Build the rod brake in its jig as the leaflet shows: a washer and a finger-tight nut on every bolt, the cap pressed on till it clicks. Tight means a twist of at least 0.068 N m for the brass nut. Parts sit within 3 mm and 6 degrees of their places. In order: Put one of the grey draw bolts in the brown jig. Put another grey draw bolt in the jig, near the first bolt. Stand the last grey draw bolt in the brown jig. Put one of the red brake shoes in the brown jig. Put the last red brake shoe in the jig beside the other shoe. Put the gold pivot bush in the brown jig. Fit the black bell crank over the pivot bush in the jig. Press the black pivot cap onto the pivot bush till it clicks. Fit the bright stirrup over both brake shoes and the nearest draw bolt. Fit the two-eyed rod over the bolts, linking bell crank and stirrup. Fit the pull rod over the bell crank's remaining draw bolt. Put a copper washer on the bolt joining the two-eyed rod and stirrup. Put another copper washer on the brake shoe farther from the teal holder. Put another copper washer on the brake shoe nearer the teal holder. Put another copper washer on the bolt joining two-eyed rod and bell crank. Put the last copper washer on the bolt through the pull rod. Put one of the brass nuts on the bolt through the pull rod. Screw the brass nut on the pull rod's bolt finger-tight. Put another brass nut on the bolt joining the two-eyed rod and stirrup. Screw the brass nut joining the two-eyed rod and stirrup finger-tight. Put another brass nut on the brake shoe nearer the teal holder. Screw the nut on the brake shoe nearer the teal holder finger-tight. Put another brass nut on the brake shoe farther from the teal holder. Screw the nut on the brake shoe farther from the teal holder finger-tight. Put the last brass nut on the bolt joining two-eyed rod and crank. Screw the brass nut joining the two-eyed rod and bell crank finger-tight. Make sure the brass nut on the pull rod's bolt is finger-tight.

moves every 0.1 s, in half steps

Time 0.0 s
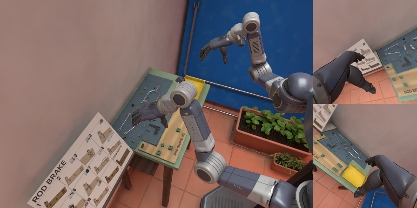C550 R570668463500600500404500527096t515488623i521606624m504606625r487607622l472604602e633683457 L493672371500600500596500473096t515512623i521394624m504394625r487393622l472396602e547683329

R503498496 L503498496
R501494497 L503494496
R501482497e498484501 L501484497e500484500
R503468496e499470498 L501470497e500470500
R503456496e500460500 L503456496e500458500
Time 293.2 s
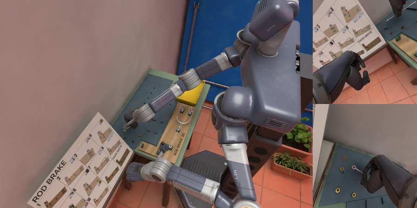C550 R464741415499600499430500572000t518539606i519553607m507544568r491540560l479541554e541688449 L478736342500600500592500460004t518466606i518440608m507456574r490460566l478461560e567675289

R524458474498460501500m500500497r499500497l500500498
R528486468497442503500
R531500465494436502500m500500497r500501498l500501498
R531500465494434502500
R529498466494434502500e523518544
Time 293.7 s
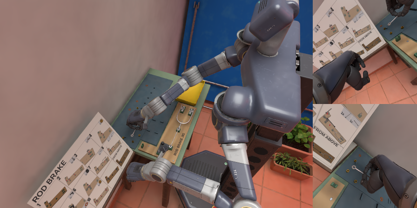C550 R470738406498600496405500530000t518538606i519553607m507544564r490541557l478541552e547694462 L478736342500600500592500460004t518466606i518440608m507456574r490460566l478461560e567675289

R529498466494434501500m500501499r499501499l500500499e517510540
R529500466494434501500e515506535
R529500466494434501500e510502528
R528498464495434498500r500502499e501496523
R528498464495436498500e495490518
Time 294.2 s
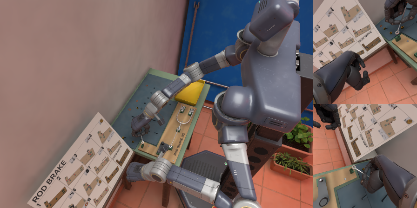C550 R478738396503600491405500468000t518538606i519553607m507545563r490542556l478541551e550696471 L478736342500600500592500460004t518466606i518440608m507456574r490460566l478461560e567675289

R529500466495436498500
R527498467494434496500
R526498465494434496500
R526498465497438497500
R523498468497448497500
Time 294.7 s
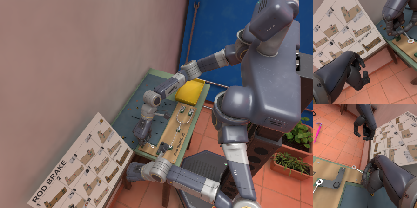C550 R485738386511599492441500419000t518538606i519553607m507545563r490543556l478541551e546691470 L478736342500600500592500460004t518466606i518440608m507456574r490460566l478461560e567675289

R521500473497458497500
R518504481499474498500
R514506487499488498500
R508504494
hold
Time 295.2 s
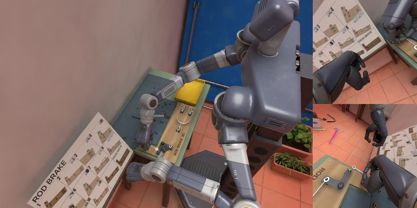C550 R489739381514599493460499408000t518538606i519553607m507545563r490543556l478541551e544690465 L478736342500600500592500460004t518466606i518440608m507456574r490460566l478461560e567675289

hold
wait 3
R504502500496496502500
R509506501493492503500
R509508501492490501500
R509508501492490501500
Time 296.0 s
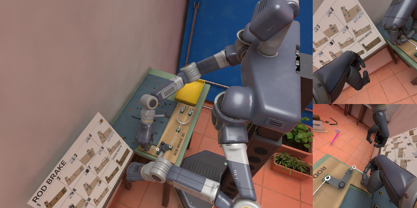C550 R490740381514599490463496407000t518538606i519553607m507545563r490543556l478541551e545691466 L478736342500600500592500460004t518466606i518440608m507456574r490460566l478461560e567675289

R509506501492492501500
R508506503492492501500
R505506502t499506497i501494496
R503506501
R503506501
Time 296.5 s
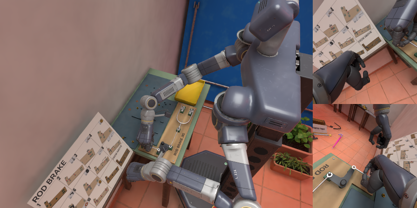C550 R491743381514598486470490405000t518538606i519553607m507545563r490543556l478541551e547693466 L478736342500600500592500460004t518466606i518440608m507456574r490460566l478461560e567675289

R503506501
R503506501
R504508500
R504510500
R503510501
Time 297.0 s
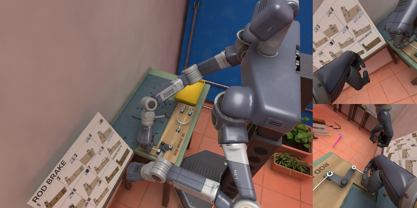C550 R491745381514598486469490405000t518538606i519553607m507545563r490543556l478541551e547694465 L478736342500600500592500460004t518466606i518440608m507456574r490460566l478461560e567675289

R503510501
R503510501
hold
hold
hold
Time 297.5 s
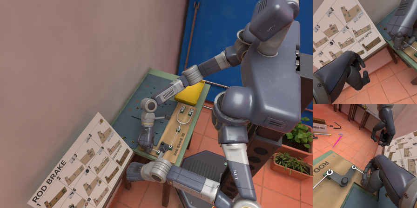C550 R491747381514598486470490405000t518538606i519553607m507545563r490543556l478541551e547695464 L478736342500600500592500460004t518466606i518440608m507456574r490460566l478461560e567675289

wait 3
Rt500503499i501497498
Rt501500500i500499500
Rt500498500i500502500
Rt500497500i500503500
Rt499495500i499505500
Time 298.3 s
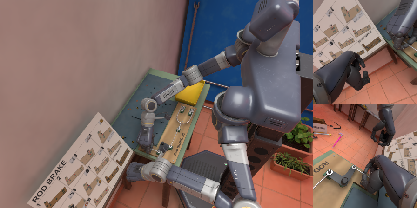C550 R491747381514598486470490405000t518537606i519554607m507545563r490543556l478541551e547695464 L478736342500600500592500460004t518466606i518440608m507456574r490460566l478461560e567675289

Ri499506500m500499505r500498504l500499501
Rt500498500i499505500m500500506r500499503l501498505
Rm500500506r500498507l500499504
Rm499500506r500500504l500499503
Rm499500502r500500504l500500502
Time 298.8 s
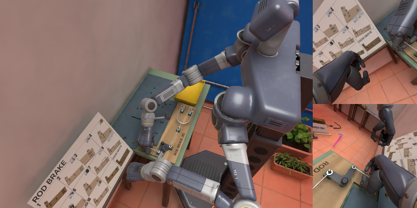C550 R491747381514598486470490405004t518534606i518561608m507544570r490541562l478540555e547695464 L478736342500600500592500460004t518466606i518440608m507456574r490460566l478461560e567675289

Rm500500502r500500502
R503498501m500500502r500500502l501500502
R503490501m500500502r500500502e493492505
R503480501m500500502r500500502l500500502
R503472501r500499501l500500502
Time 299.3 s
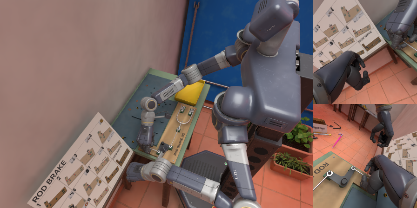C550 R491745381514598486469490405004t518534606i518561608m506544573r490541565l479539558e547693465 L478736342500600500592500460004t518466606i518440608m507456574r490460566l478461560e567675289

R503468501m500500501r500499501
R503474501
hold
R503496501
hold
hold
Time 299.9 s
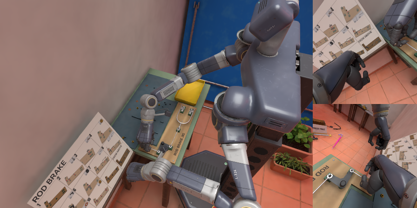C550 R491740381514598486470490405004t518534606i518561608m506544574r490540566l478539559e546692466 L478736342500600500592500460004t518466606i518440608m507456574r490460566l478461560e567675289

R502500519501510502500t499493501i499506500
R501500539503522503500
R502500565504536505500
R500498587506550504500t500499499
R500498600509558505500
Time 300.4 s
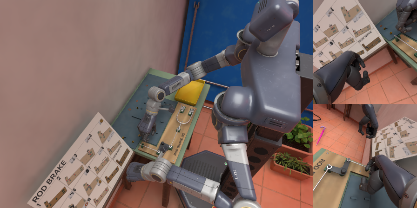C550 R490740397506599486441492420013t517527607i517567608m506544574r490540566l478539559e555698477 L478736342500600500592500460004t518466606i518440608m507456574r490460566l478461560e567675289

R499500603511562504500e568530547
R497500604510564502500
R496498606512564502500
R495498605512562502500
R495502600511560500500
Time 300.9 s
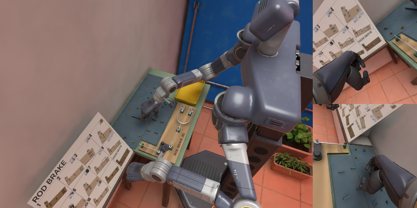C550 R488740426497600494406495466012t517528606i517567608m506544574r490540566l478539559e574707484 L478736342500600500592500460004t518466606i518440608m507456574r490460566l478461560e567675289

R497506584510548498500
R499512564508534499500
R498518542506520498500
R500518524504508498500
R503512512
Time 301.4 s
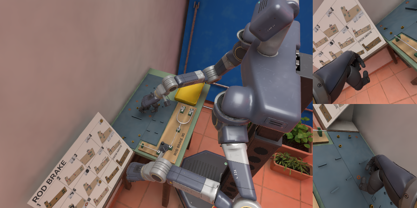C550 R487744439498600499401498489012t517528606i517567608m506544574r490540566l478539559e580710483 L478736342500600500592500460004t518466606i518440608m507456574r490460566l478461560e567675289

hold
hold
hold
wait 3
R504512500e501498502
R504528498
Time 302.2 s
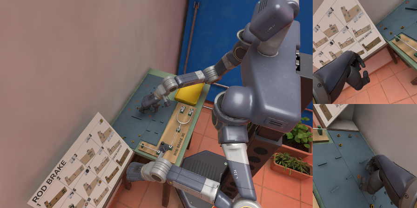C550 R487745439498600500401498488012t517528606i517567608m506544574r490540566l478539559e580710483 L478736342500600500592500460004t518466606i518440608m507456574r490460566l478461560e567675289

R504536498
R504534500
R504526500500502500500
R504516500
R503508501
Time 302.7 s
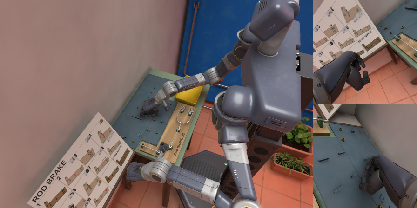C550 R488753439498600499401498489012t517528606i517567607m506544574r490540566l478539559e583712481 L478736342500600500592500460004t518466606i518440608m507456574r490460566l478461560e567675289

hold
Rt500499501
Rt500504501i500496501
hold
Ri500495500
Rt501503500i501495500
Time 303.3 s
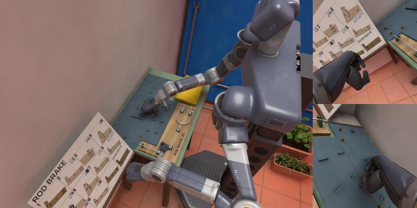C550 R488753439498600499401498489008t517531606i518563608m506544574r490540566l478539559e583712481 L478736342500600500592500460004t518466606i518440608m507456574r490460566l478461560e567675289

Ri501495500
Ri500495500
Rt500502500i500496500
Rt500503501i500496501
Rt500499500i500499500
Rt500502499i500498499m500500499r500500499l501500499
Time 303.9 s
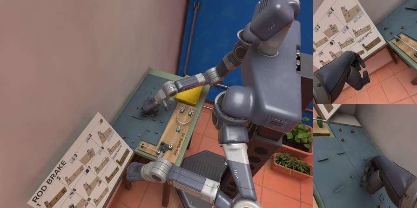C550 R488753439498600499401498489003t518533607i518558608m506544574r490540566l478539559e583712481 L478736342500600500592500460004t518466606i518440608m507456574r490460566l478461560e567675289

R504496500t501504497i501496497m500500497r500500497l501500497
R504484500
R506466499t500505498i501495498m500500497r500500497
R511452495t500504498m500500497r500500497l500500498
R530446483i501495498m500500497l500500498e502498504
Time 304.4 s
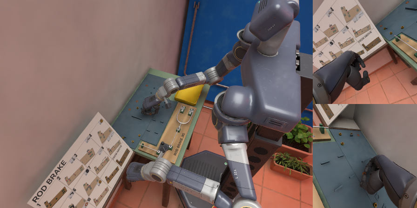C550 R489745438498600500401498489002t518533606i519558608m506544569r490540562l479540556e582711481 L478736342500600500592500460004t518466606i518440608m507456574r490460566l478461560e567675289

R554448468m500500497r500500497l500500498e515506494
R580468453m500500497r500500497l500501498e541522474
R595490442m500500497l501501498e565532453
R584500448m500500497r500501498l500501498e565526448
R565500459m500500497r500501498l500501498e557518449
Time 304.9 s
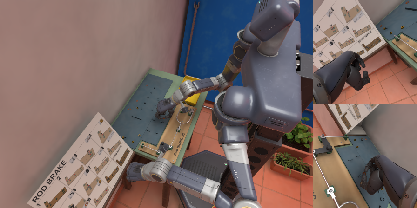C550 R510740425498600499401498490002t518533606i519558608m506544565r490540558l479541553e595717473 L478736342500600500592500460004t518466606i518440608m507456574r490460566l478461560e567675289

R555502466m500501498e553514451
R553500466e533504486
R559500464m500501499r499501499l500501499e503494533
R562502467e492490547
R548506475
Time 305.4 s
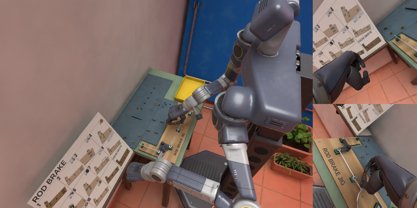C550 R523740416498600500401498490003t518533606i519558608m506545563r490542557l478542551e601717473 L478736342500600500592500460004t518466606i518440608m507456574r490460566l478461560e567675289

R530506483r500502499
R514504492
R506502498
hold
hold
hold
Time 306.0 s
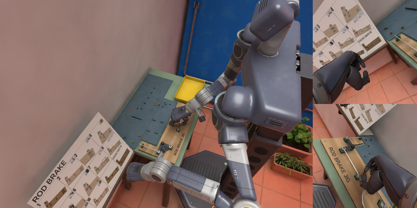C550 R527741413498600499401498489003t518533606i519558608m506545563r490543556l478542551e600716475 L478736342500600500592500460004t518466606i518440608m507456574r490460566l478461560e567675289

hold
hold
R507502497
R510508493
R509508496
R504506500498498501500
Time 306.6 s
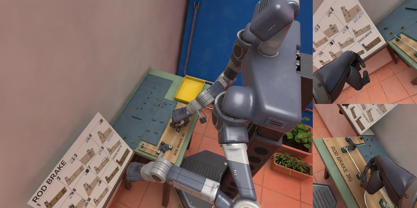C550 R528742412498600499401498489003t518533606i519558608m506545563r490543556l478542551e600716476 L478736342500600500592500460004t518466606i518440608m507456574r490460566l478461560e567675289

R503506501
R503506501
R503508501
R503510501
R503512501
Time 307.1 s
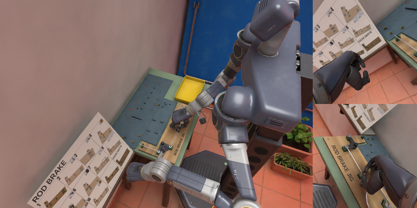C550 R528745412498600499401498489003t518533606i519558608m506545563r490543556l478542551e599715479 L478736342500600500592500460004t518466606i518440608m507456574r490460566l478461560e567675289

R501510502
R503506501
hold
hold
Rt500503499i500496498
Rt500501499i500499499
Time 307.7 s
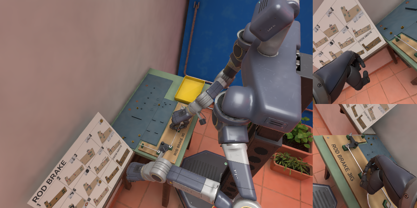C550 R528746412498600499401498489003t518533606i519558608m506545563r490543556l478542551e599715479 L478736342500600500592500460004t518466606i518440608m507456574r490460566l478461560e567675289

Rt500499500i500501500
Rt500497500i500502500
Rt500496501i500504500
Rt500494501i499508500m500499504r500499502l500499501
Rt500496500m500498507r500498506l501498505
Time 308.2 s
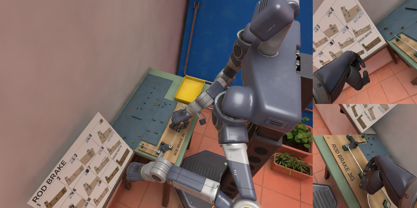C550 R528746412498600499401498489009t518529607i518562608m506545563r490543556l478542551e599715479 L478736342500600500592500460004t518466606i518440608m507456574r490460566l478461560e567675289

Rm500498507r500499504l500498503
Rm500500506r500497504l501498505
Rm500500505r500498504l500500503
Rl500500503
R503498501m500500502l500500502
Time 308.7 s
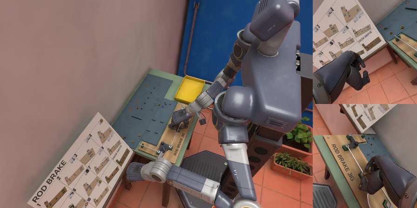C550 R528746412498600499401498489013t518527607i518567608m506543573r490539563l478540557e599715479 L478736342500600500592500460004t518466606i518440608m507456574r490460566l478461560e567675289

R503496501r500500502
R503488501l501500501
R503478501r500501501l501500501
R502474499501500502500r500501501
R503474501
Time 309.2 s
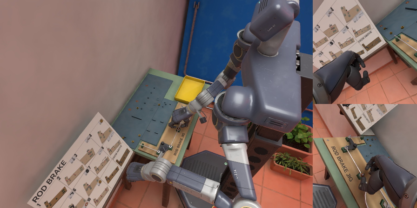C550 R528742412498600499401498489013t518527607i518567608m506543574r490540565l479540559e599716477 L478736342500600500592500460004t518466606i518440608m507456574r490460566l478461560e567675289

R503482501
hold
hold
hold
R487500514
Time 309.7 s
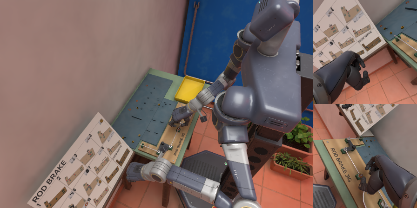C550 R527740413497600499401497489013t518527607i518567608m506543574r490540566l479540559e599716476 L478736342500600500592500460004t518466606i518440608m507456574r490460566l478461560e567675289

R470500531
R447500553e510504487
R427500573e503504481
R416500584500500500500e472494510
R412500584500500500500e444480546
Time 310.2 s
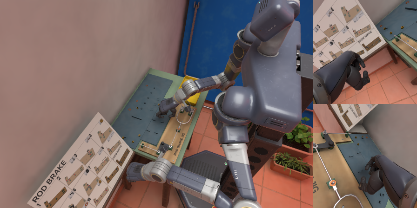C550 R509741430498600500401498488013t518527607i518567608m506543574r490540566l479540559e598716476 L478736342500600500592500460004t518466606i518440608m507456574r490460566l478461560e567675289

R406498586e436470558
R407496588e438464557
R409496587e442462551
R411498586e444460546
R413498585e443456540
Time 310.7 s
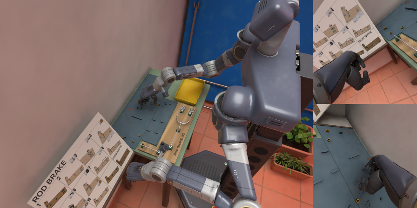C550 R486741451499600499401499488013t518527607i518567608m506543574r490540566l479540559e580706490 L478736342500600500592500460004t518466606i518440608m507456574r490460566l478461560e567675289

R416500584e445456530
R429504572e454462520
R446510556501502502500
R466516537
R485518520
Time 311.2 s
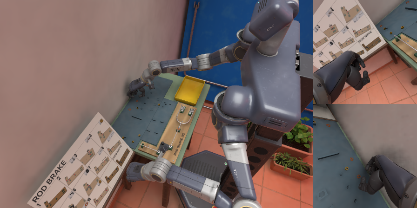C550 R467743468499600499401499489013t518527607i518567608m506543574r490540566l479540559e569697495 L478736342500600500592500460004t518466606i518440608m507456574r490460566l478461560e567675289

R498512510
hold
R503502501
hold
hold
hold
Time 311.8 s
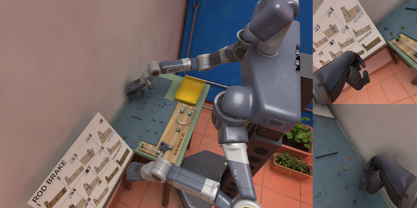C550 R467744469498600500401498489013t518527607i518567608m506543574r490540566l479540559e568697495 L478736342500600500592500460004t518466606i518440608m507456574r490460566l478461560e567675289

hold
hold
R504512498
R505526496
R505534496500498500500
R506534498
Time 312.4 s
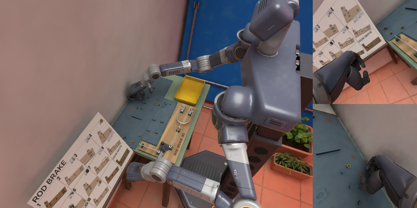C550 R467750468498600500401498488013t518527607i518567608m506543574r490540566l479540559e569699493 L478736342500600500592500460004t518466606i518440608m507456574r490460566l478461560e567675289

R504526498
R503518501
hold
hold
Rt500504500i500496500
Rt500505500i500495500
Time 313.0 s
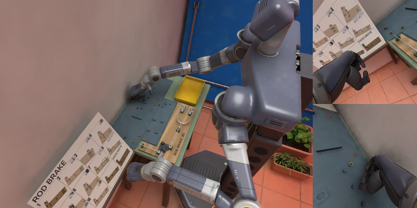C550 R467753468498600500401498488013t518527606i518567607m506543574r490540566l479540559e569700492 L478736342500600500592500460004t518466606i518440608m507456574r490460566l478461560e567675289

hold
Ri501496500
Ri501496501
Rt500501501i501496501
Rt500502501i500496501
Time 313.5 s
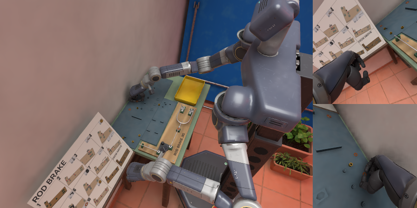C550 R467753468498600500401498488004t518532606i519559608m506543574r490540566l479540559e569700492 L478736342500600500592500460004t518466606i518440608m507456574r490460566l478461560e567675289

Rt500503500i500495500
Rt500504500i500495500
Rt500501499i500498499
Rt501504497i501496497m500500498r500500498l500500498
Rm500500497r500500497
